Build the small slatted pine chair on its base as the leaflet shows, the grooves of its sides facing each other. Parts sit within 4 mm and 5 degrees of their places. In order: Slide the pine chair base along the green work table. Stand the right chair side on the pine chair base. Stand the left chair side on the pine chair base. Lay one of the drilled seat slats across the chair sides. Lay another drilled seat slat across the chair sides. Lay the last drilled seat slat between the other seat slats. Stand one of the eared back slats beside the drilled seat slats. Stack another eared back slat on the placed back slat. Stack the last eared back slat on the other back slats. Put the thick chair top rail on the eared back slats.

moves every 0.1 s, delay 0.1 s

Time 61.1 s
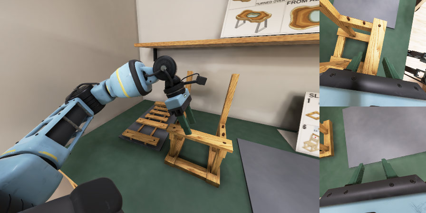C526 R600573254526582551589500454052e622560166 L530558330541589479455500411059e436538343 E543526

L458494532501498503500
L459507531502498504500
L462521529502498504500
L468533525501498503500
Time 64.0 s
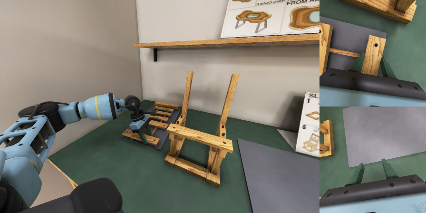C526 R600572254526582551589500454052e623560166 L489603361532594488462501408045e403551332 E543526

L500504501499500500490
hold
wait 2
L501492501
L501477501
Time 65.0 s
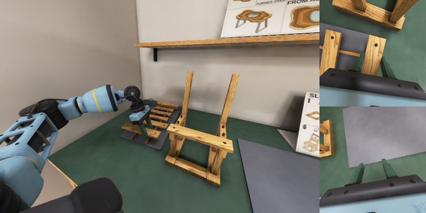C526 R600572254526582551589500454052e623560166 L491589361532594487462501408045e405548333 E543526

Re500501500 L512448497e520484509
L513448497e522481509
L513447497500501500500
L513448497
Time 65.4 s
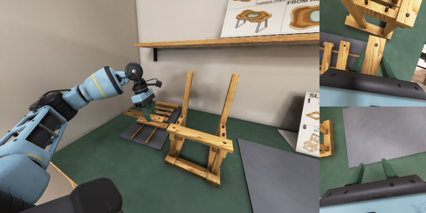C526 R600572254526582551589500454052e623560166 L496566359532594487462500408045e413542337 E543526

L515449496
L519450495
L526454493500501500500
L533460491e540472502
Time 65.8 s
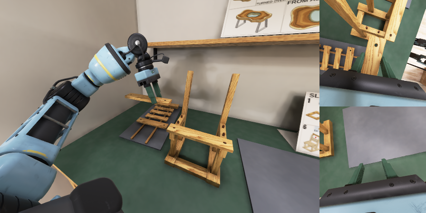C526 R600572254526582551589500454052e623560166 L503543358532594487461500408045e426533340 E543526

L540470490500501501500e541475499
L546478488500502500500e545479498
L551488487e544484496
L552495487500501500500
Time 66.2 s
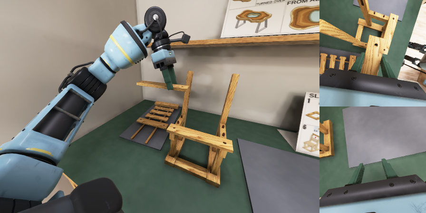C526 R600572254527582551589500454052e623560166 L521529354531594486459499409045e445523340 E543526

L552499487500501500500
L552503487500502500500
L547515488
L542528490500501499500
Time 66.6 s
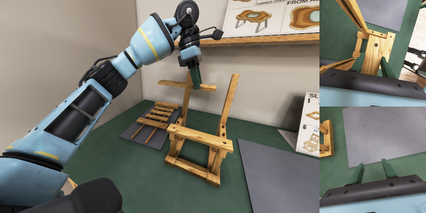C526 R600572254526582551589500454052e623560166 L543528348530594484457499410045e465518337 E543526

L531540493
L521547495499501500500
L513547497
L509543498
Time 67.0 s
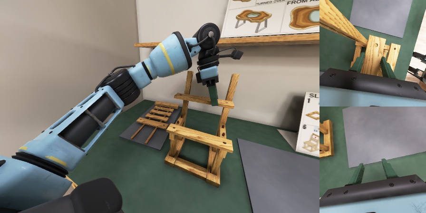C526 R600572254526582551589500454052e623560166 L558545344530594483455498411045e473525337 E543526

L505534498
L502525499
L500513500
hold
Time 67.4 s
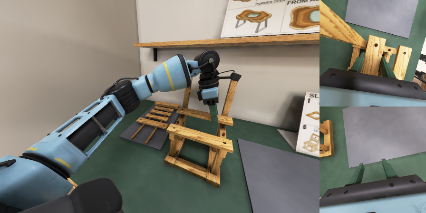C526 R600572254526582551589500454052e623560166 L561560343530594483455498411045e472534340 E543526

hold
L500500500
hold
L499502499501500500500
L498504498502500499500
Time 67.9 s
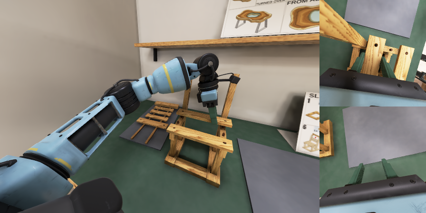C526 R600572254526582551589500454052e623560166 L560561343530594483455498411045e472534340 E543526

L498505499
L499505500
L500505500
L500505500e497498500
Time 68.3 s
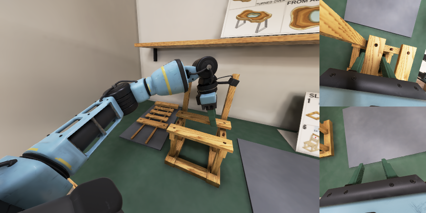C526 R600572254526582551589500454052e623560166 L560563343531594485455500411045e470535341 E543526

Re500499500 L500505500e497499501
L499504501
L500504500
L500507500
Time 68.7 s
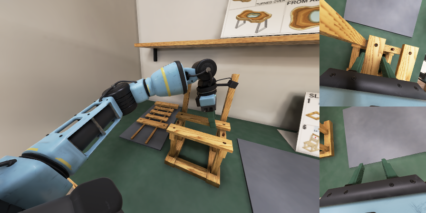C526 R600572254526582551589500454052e623560166 L560565343531594485455500411045e470535341 E543526

hold
L500503500
hold
hold
L500500500500500500500
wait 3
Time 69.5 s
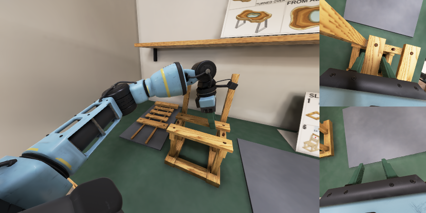C526 R600572254526582551589500454052e623560166 L560566343531594485455501411045e469536341 E543526

L500500500500500500514
hold
hold
hold
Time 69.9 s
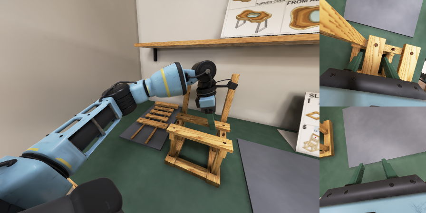C526 R600572254526582551589500454052e623560166 L560566343531594485455501411059e469536341 E543526

L500497500
L500488500
L495479498500500501500
L481478493500499502500
L467481489501499503500
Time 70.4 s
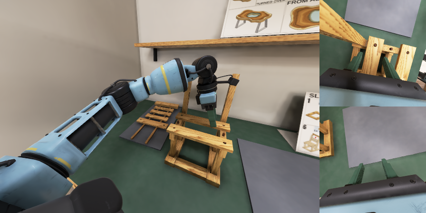C526 R600572254526582551589500454052e623560166 L559561342531594485455500411059e469534340 E543526

L457485486502499505500
L453488484502499505500
L452491484502499505500
L451493487502499506500
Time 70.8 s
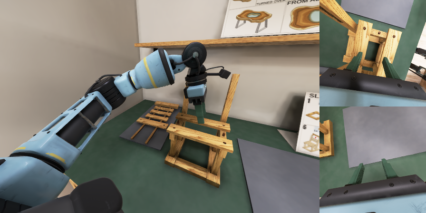C526 R600572254526582551589500454052e623560166 L542554336525596488457500410059e457531342 E543526

L450496494502499506500e463496499
L450502504502499506500
L455509517501499506500
L462515528501500506500
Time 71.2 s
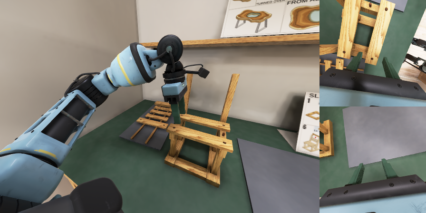C526 R600572254526582551589500454052e623560166 L520552334518598493459501409059e440530342 E543526

L471520535501500505500
L478523540501499504500
L482523542502499503500
L483523542502499503500e491507499
